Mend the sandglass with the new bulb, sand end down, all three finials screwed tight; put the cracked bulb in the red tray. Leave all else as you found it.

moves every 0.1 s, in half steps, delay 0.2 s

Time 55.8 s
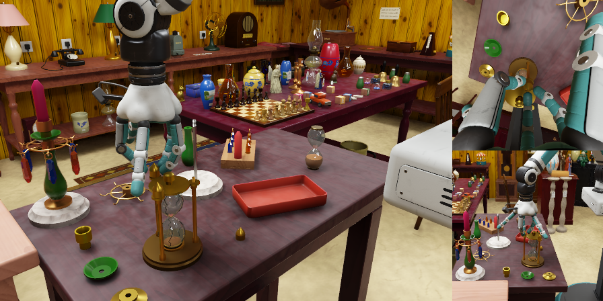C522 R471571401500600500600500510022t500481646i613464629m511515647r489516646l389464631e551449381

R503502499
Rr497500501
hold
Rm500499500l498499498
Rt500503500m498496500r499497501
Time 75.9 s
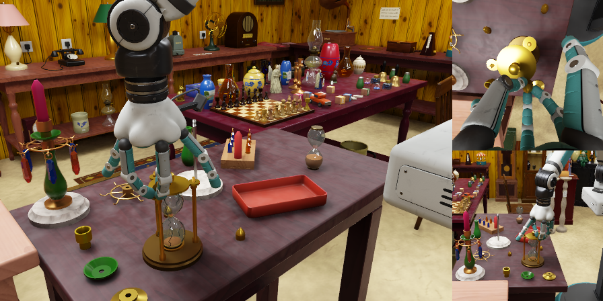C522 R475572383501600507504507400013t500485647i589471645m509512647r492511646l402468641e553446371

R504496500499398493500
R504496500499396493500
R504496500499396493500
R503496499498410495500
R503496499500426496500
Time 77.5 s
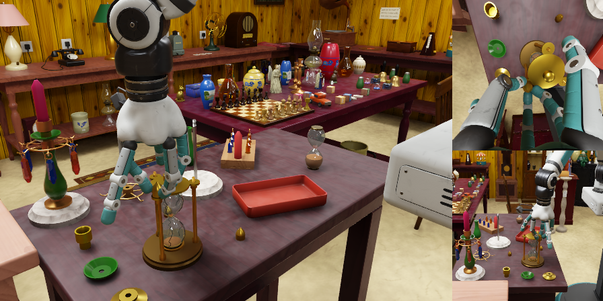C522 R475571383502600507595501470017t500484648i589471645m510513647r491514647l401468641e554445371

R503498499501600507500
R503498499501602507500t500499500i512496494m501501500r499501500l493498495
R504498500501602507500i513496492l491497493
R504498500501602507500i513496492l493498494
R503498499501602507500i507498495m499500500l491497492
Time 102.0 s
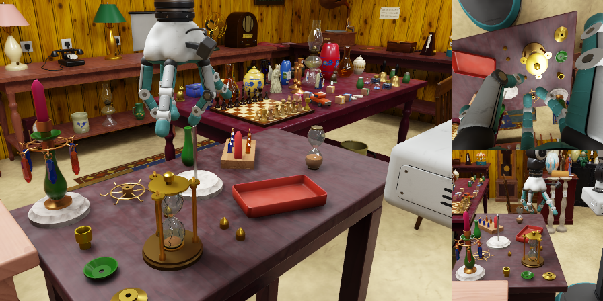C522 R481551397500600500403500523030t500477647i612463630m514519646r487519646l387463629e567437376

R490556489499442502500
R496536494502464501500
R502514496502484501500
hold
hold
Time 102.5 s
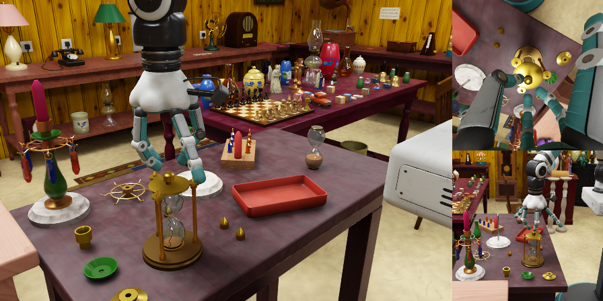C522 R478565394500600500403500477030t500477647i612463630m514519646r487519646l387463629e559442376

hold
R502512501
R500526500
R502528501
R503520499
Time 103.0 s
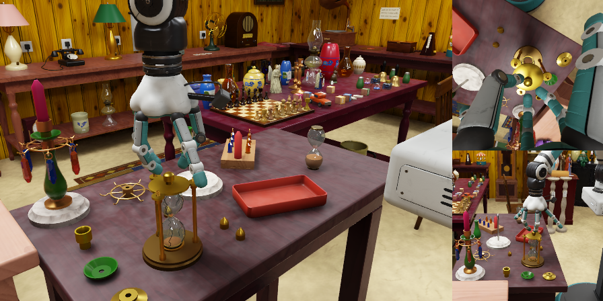C522 R478568394500600500403500477030t500477647i612463630m514519646r487519646l387463629e557443377

R504510500
hold
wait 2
Rt500504499m498498500r502498500
Rt500506499m497497500r503496500
Rt500505500
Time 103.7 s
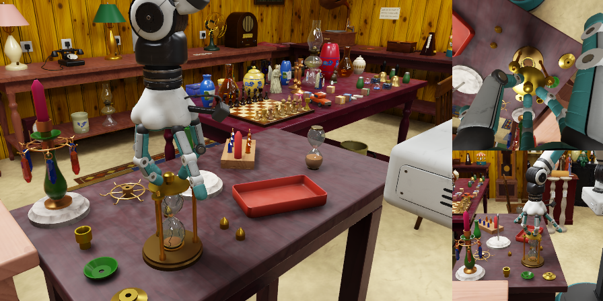C522 R478571394500600500403500477030t500477647i612463630m514519646r487519646l387463629e556444377

Rt500504500m497497500r503496500
Rt500504500m498497500r503496500
Rt500505500m498496500r503496500
Rt500505500m498496500r503496500
Rt500499500m499498500r500499500
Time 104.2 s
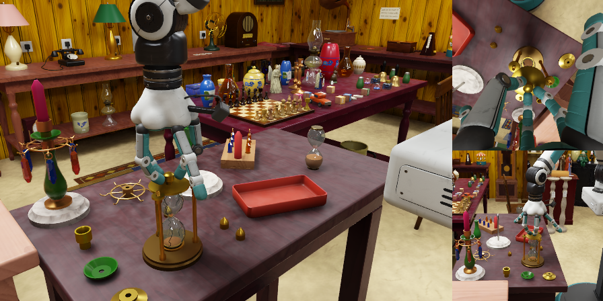C522 R478571394500600500403500477018t500484647i612463630m510514646r491513647l387463629e556444377

Rt500505497i499500501m497497498r503495497l501501501
Rt500511493i495502504m495493495r506492494l504502503
R503498499t500515491i494502505m493490493r508489492l507502506
Ri494502505l506502505
Rt500514492i494502505l506502505
Ri494502505l506502505
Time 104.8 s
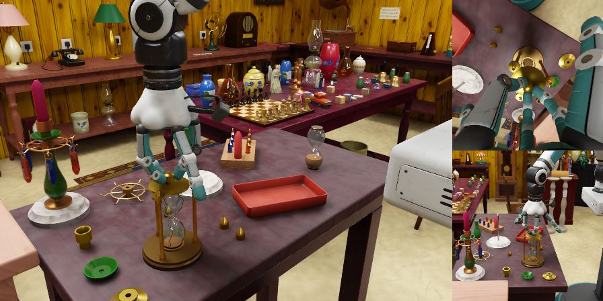C522 R478571394500600500403500477013t500486646i608465633m509513646r492512646l392465633e556444377

Ri494502504l506502504
Ri494502504l506502504
Ri494502504l506502504
Ri493502504l507502504
Ri493502504
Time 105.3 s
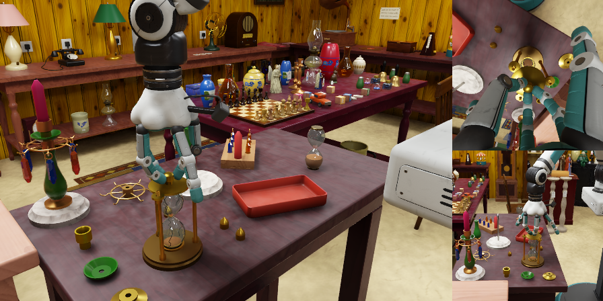C522 R478571394500600500403500477013t500486646i599468640m509513646r492512646l401468640e556444377

hold
Ri495502502l504501502
hold
hold
R503486499l503501501
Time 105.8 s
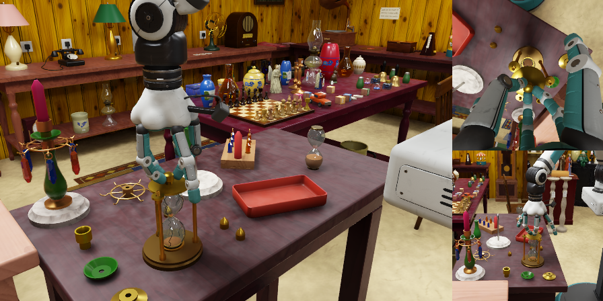C522 R478571394500600500403500477013t500486646i590471645m509513646r492512646l408470644e556444377

R503474499
R502462501
R499452502498502499500
R486444511500512500500
R471444524500520500500
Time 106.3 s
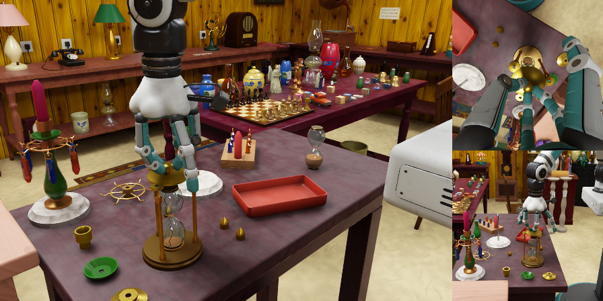C522 R477564394500600500403500478013t500486646i589471645m509513646r492512646l411471645e559442377

R450458536500526500500
R436476548500528500500
R431504549500530500500
R434532547500530500500
R444560540499530502500
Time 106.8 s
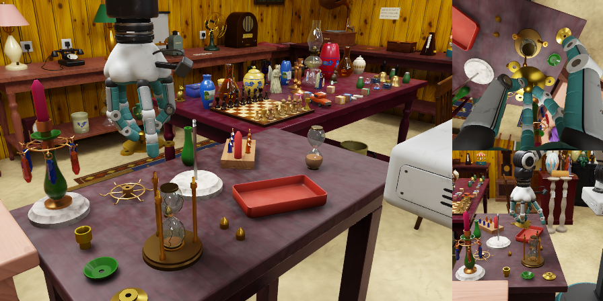C522 R463556404501600500400501502013t500486646i589471645m509513646r492512646l411471645e551449381

R455578534501530503500
R468590527501530503500
R476598518501528503500
R486602511502528501500
R492600507502528501500
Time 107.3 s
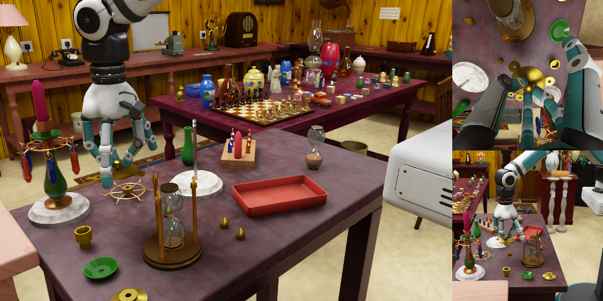C522 R450579413500600499405501530013t500486646i589471645m509513646r492512646l411471645e537468388

R497590503499524502500
R500576500499520502500
R502552501
R504530500
R503510499m493490493r506490493
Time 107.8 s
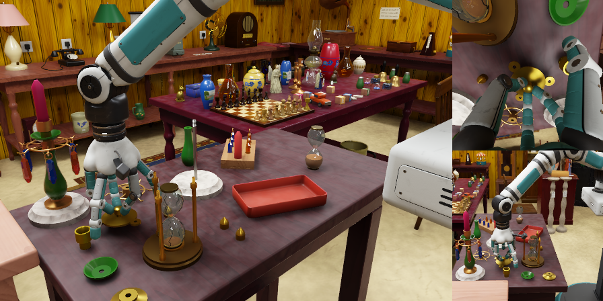C522 R449602414501600499413501548013t500486646i589471645m509513646r492512646l411471645e530482390

hold
hold
hold
R502496501t500507497m496495497r504495497
Rt500499500m500499500r501500500
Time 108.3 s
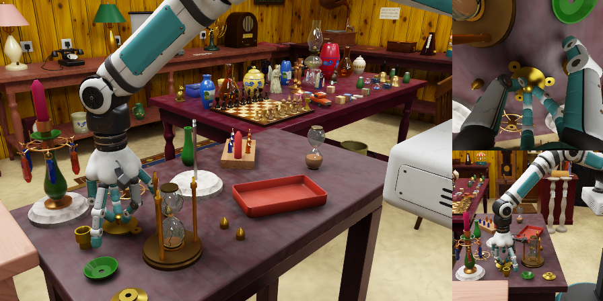C522 R449604414500600499412500548013t500486646i589471645m509512646r491511646l411471645e529483390

Rm500501500r500501500
Rm500501500r500501500
R504498500t500500499m500501499r499501499
Rt500499499i502499499m501501499l498500499
Rt500495499i503499499m503504499r497504499l497499499
Rt500494500i513496493m504505500r496505500l488496493
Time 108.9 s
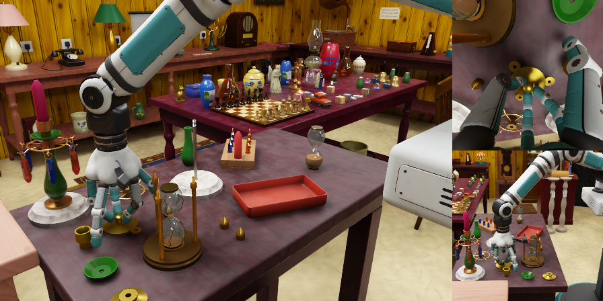C522 R449604414500600499412500548018t500483646i589471645m510514646r490513646l411471645e529483390

Ri516495491m503504501l487496492
Ri515495490r498503501l487496492
Ri511496491m500500501l489496492
Ri505498496l491497493
Rl492498494
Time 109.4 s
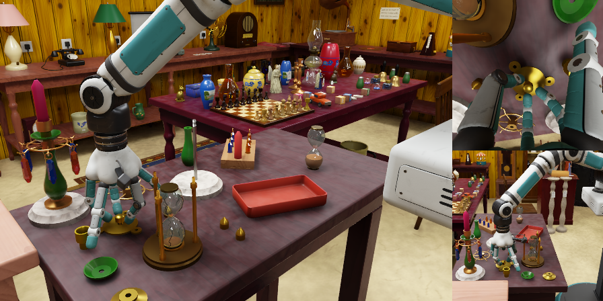C522 R449604414500600499412500548030t500478646i606466635m514519647r487518646l395466636e529483390

Rl495498496
Ri504499496
R503484499t500496500m502503499r498503500l499500499
R503462499t500493500m504506499r496506500
R503434499t500490500m506508500r494508500
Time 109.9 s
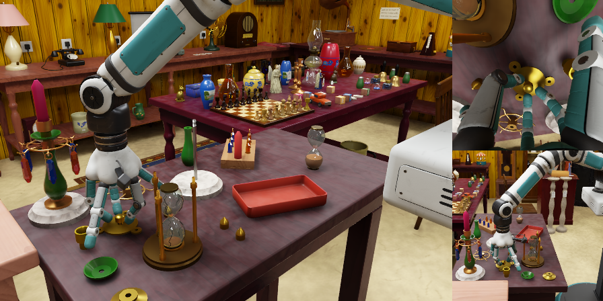C522 R449603414500600499412500548030t500477646i611464630m513519647r486519647l387463629e530482390

R505408498t500489500m507510500r493509500l498499498
R511394494502504505500t500489500m507510500r493510500
R519392491503508512500t500492500m506507500
R529394485505510518500l499500499
R538396480505512522500
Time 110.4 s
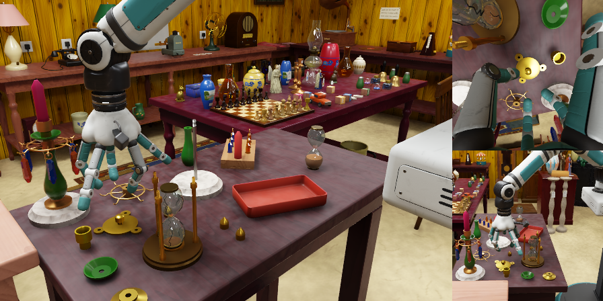C522 R450579413495600501414495551061t500461646i613464629m522531646r478531646l387463629e538465387

R551404471506514525500
R566418462503514526500
R578440455503510526500
R590464449502510525500
R593492446502508525500
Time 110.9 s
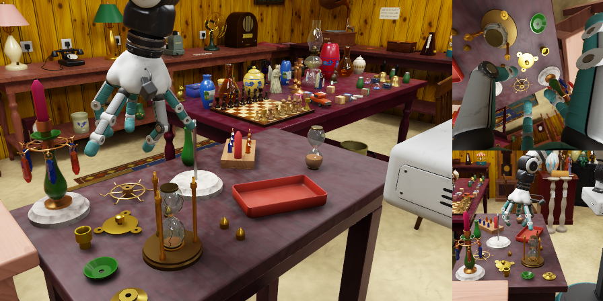C522 R465556405472596508424473560065t500460646i613464629m524533646r476533646l387464629e565439378

R588520448500508524500
R570538458499506522500
R543544474499504517500
R519536487499504511500
R508518497
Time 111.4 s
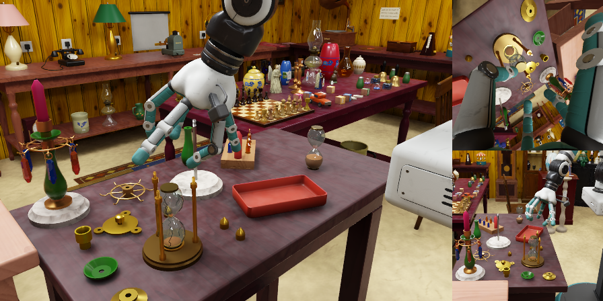C522 R484561393452587511436457564065t500460646i613464629m524533646r476533646l387464629e581431372

hold
hold
hold
R502518501
R500538500
R495550502
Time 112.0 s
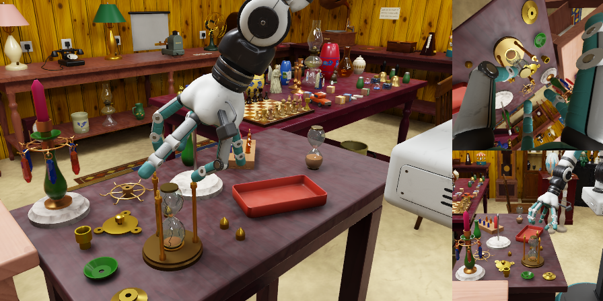C522 R485564392451586511438456565065t500460646i613464629m524533646r476533646l387464629e579432372

R489552506500498500500
R484552506
R480548504
R482536505
R489524504
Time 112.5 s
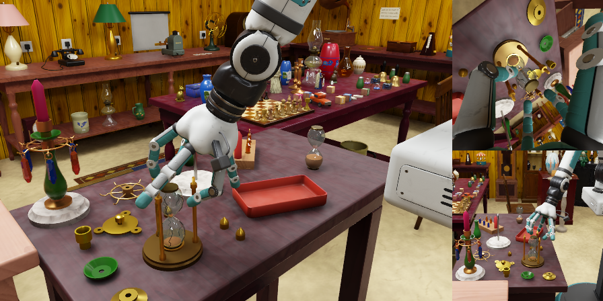C522 R481578393451587510437457565065t500460646i613464629m524533646r476533646l387464629e564439375

R497510503
hold
hold
hold
Rt500501500m499499500r501499500
Rt500504500m497497500r503496500
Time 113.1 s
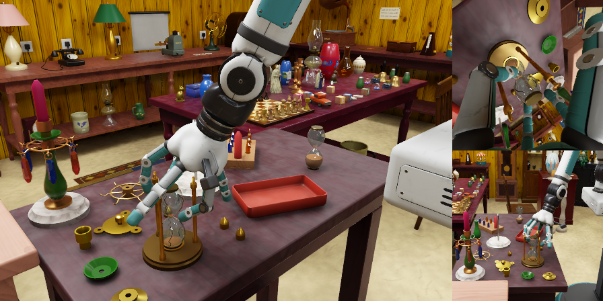C522 R478583393451587510437457565065t500460646i613464629m524533646r476533646l387464629e561441376

Rt500508500m495494500r505493500
R503498499t500510500m494492500r506491500
Rt500511500m493491500r507490500
Rt500501500m499499500r501499500
Rt500503498i498501502m499498499r502497498l503501503
Rt500506496i494502505m497496497r503494496l506502505
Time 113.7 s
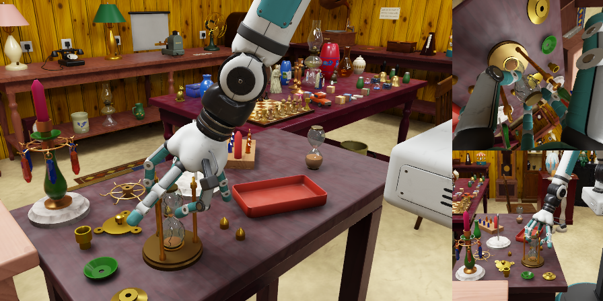C522 R478583393451587510437457565046t500469647i613464629m518525647r482525648l387464629e561441376

Rt500508497r504494497
Rt500508497i494502505m496495498r504494497l506502505
Ri494502505l506502505
Ri494502505l506502505
Ri494502504l506502504
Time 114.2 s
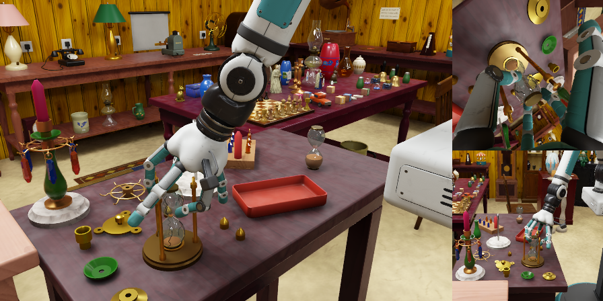C522 R478583393451587510437457565044t500470646i605466635m518524646r482525646l394466635e561441376

R502494501i494502504l506502504
R502484501i493502504l506502504
R504468502i493502504r504494498l506502504
R504446500i493502504m497496498
R504424502i493502503
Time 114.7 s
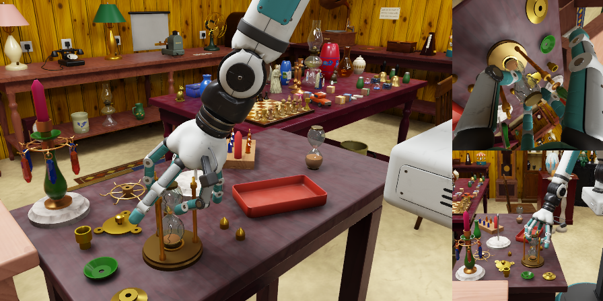C522 R478580393451587510437457565044t500470646i596469642m518524646r482525646l403469642e563439375

R504408502
R504400502
R502400501
R504408502
R508428506500502500500
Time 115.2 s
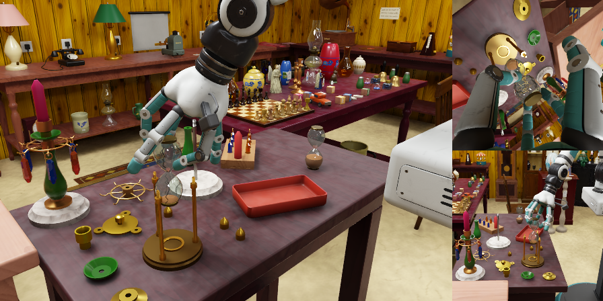C522 R479555393451587510437457565044t500470646i589471645m518524646r482525646l406470643e582431372

R515450516500504500500
R530474531500508500500
R545494550500514500500
R559512563500518500500
R566526568500520500500r503493497
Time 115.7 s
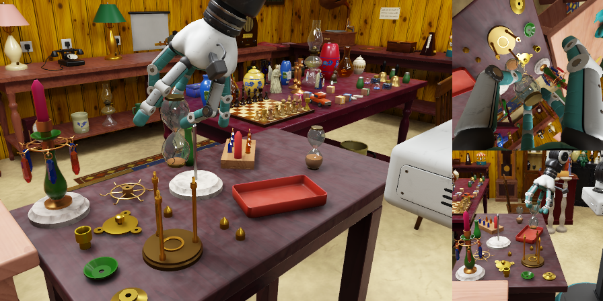C522 R485544400452587513441457569044t500470646i589471645m518524646r482525646l406470644e593428370

R567534569500520500500
R566542568500520500500
R564546567500522500500
R562548566501522498500
R562552566503520499500
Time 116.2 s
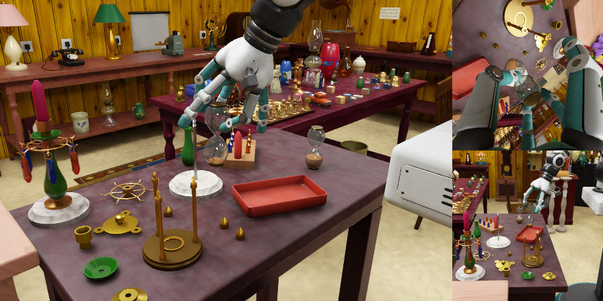C522 R502554419455587522456457579044t500470646i589471645m517524646r482524646l406470644e594428373

R561556564502520501500
R558558560500520500500
R554560556500518500500
R540554543500514500500
R527542528500508500500
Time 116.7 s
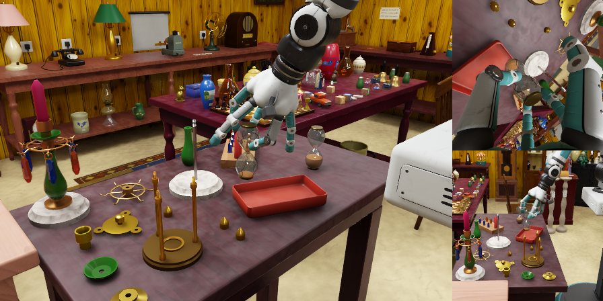C522 R517570435460587530471457586044t500470646i589471645m517524646r482524646l406470644e586431383

R516522514
hold
hold
hold
R503518499
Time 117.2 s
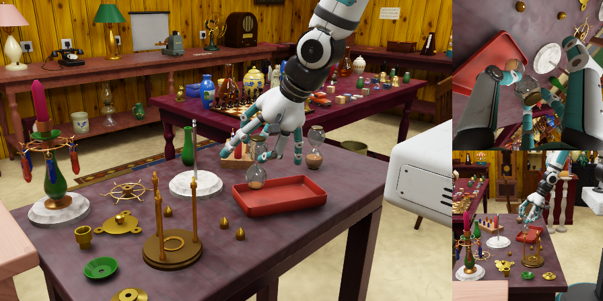C522 R520577439461587532474457587044t500470646i589471645m517524646r482524646l406470644e582433387

R503534499
R502534501
R502524501
R503516499
R503514499
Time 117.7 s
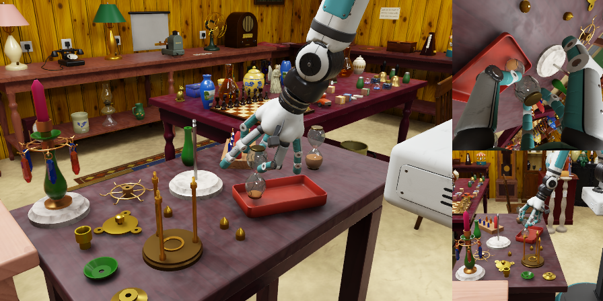C522 R520584439462587532474457586044t500470646i589471645m517524646r482524646l406470644e577436392

hold
hold
hold
hold
hold
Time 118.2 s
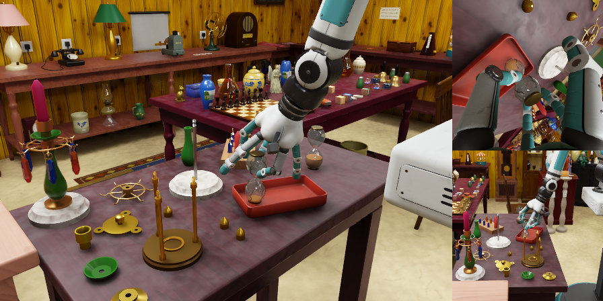C522 R520586439462587532474457586044t500470646i589471645m517524646r482524646l406470644e575438393

R503500499
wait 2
Rt500506498m498497499r503495498
Rt500502500m499499500r501498500
R504500502t500499500m500501500r499500500
Rr499500500
Rt500499500m501501500r499501500
R503500499t500499500
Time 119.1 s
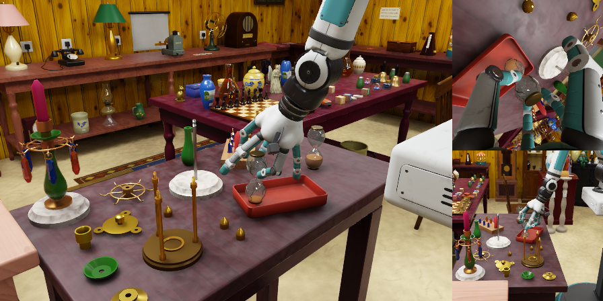C522 R520586439462587532474457586047t500469646i589471645m518525646r481525646l406470644e575438394

Rt500496500i503499499m502503500r498503500l498499499
Rt500493500i510497495m504506500r495506500l492497495
Rt500493500i513496493m505506500l487496491
Ri513496492l489496491
Rt500497500i512496492r499502500l491497493
Ri510497492l493498494
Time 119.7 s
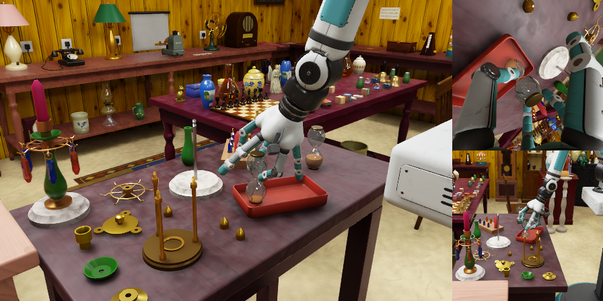C522 R520586439462587532474457586061t500461646i599468640m522531646r477531647l397467638e575438394

Ri508497493r500501500l494498495
hold
Ri503499497l498499498
hold
hold
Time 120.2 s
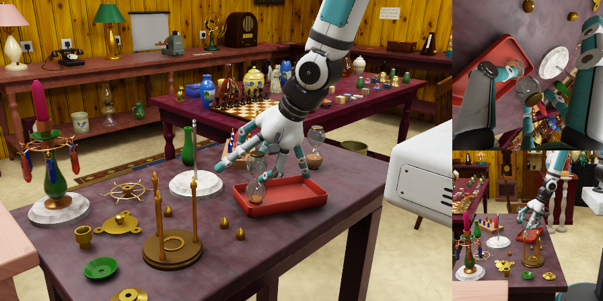C522 R520586439462587532474457586065t500459646i612464630m524532646r476533647l387464630e575438394

R510480493
R517460488
R523444484
R529440485500502500500
R538442498500506500500
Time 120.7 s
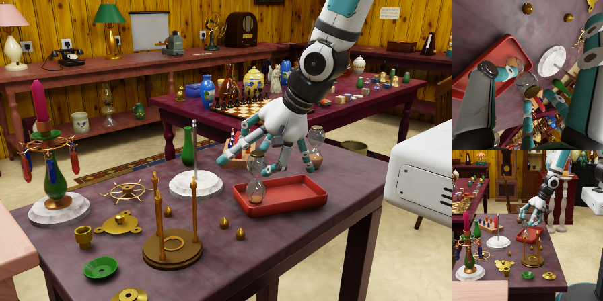C522 R523579437461587532474457586065t500459646i612464629m524532646r476533647l388464630e582433388

R548448516500512500500
R560456537500518500500
R570464554500522500500
R573474567502526501500
R573482571504526502500
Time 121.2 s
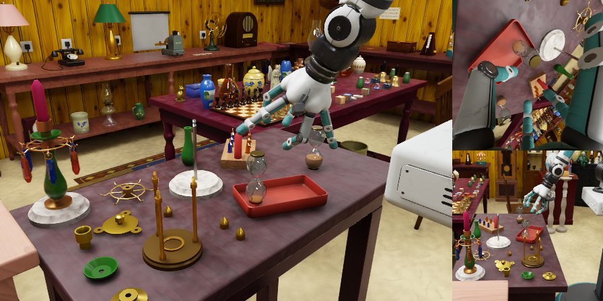C522 R536565442466586537486457589065t500459646i612464629m524532646r476533647l388464630e598428377

R573488576506526505500
R574494578512528508500
R575500577515526507500
R573504576515524507500
R566512577515522507500
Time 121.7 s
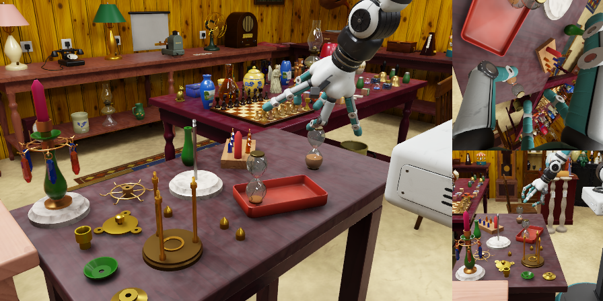C522 R555563462472582551510450586065t500459646i612464629m524532646r476533647l388464630e601428380

R557518573514520504500
R540524556512516503500
R524526538508510502500
R511518518504504500500
hold
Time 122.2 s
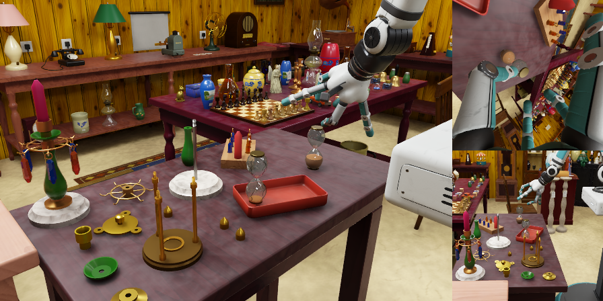C522 R568568479478575562525443578065t500459646i612464629m524532646r476533647l388464630e598432394

R502498501502500501500
hold
hold
R501520498
R498540499
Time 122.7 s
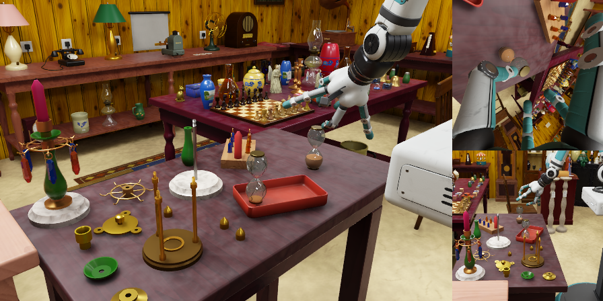C522 R568569480478574563525442577065t500459646i612464629m524532646r476533647l388464630e598432395

R495550506
R492552512
R491548520500498500500
R489542528
R493532525
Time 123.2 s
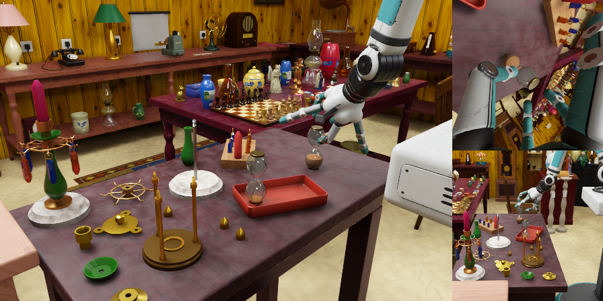C522 R566582483477574563525442577065t500459646i612464629m524532646r476533647l388464630e592440410

R495520515
R499508506
hold
hold
hold
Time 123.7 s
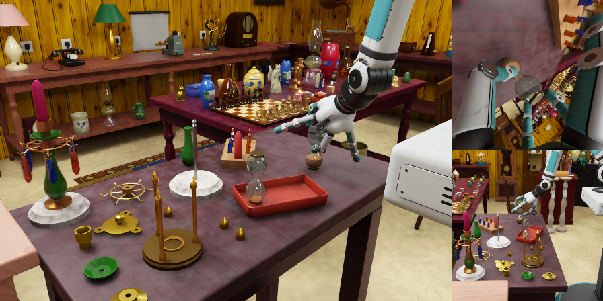C522 R564587487477574563525442577065t500459646i612464629m524532646r476533647l388464630e590444416

hold
Rt500501500m499500500r501499500
Rt500504500m497497500r503496500
Rt500507500m495494500r505493500
Rt500510500m494491500r506491500
Rt500511500m494491500r507490500
Rt500503500m499499500r500499499
Rt500500499i499500501m499499499r501499499l501500500
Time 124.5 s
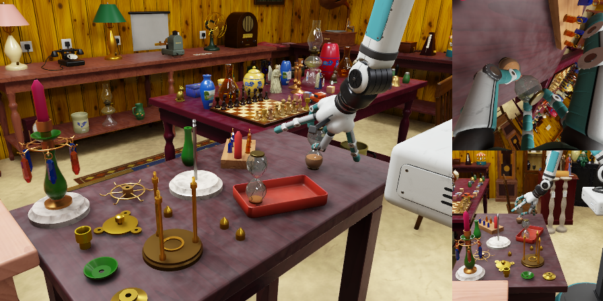C522 R564587487477574563525442577046t500469646i612464629m519526647r482525647l388464630e590444416

Rt500503497i497501503m498497497r503497497l503501503
Rt500505497i494502505m497495497r504495497l506502505
Ri494502505l506502505
Rt500507498i494502505m496495498r504495498l506502505
Ri494502505m496495499l506502505
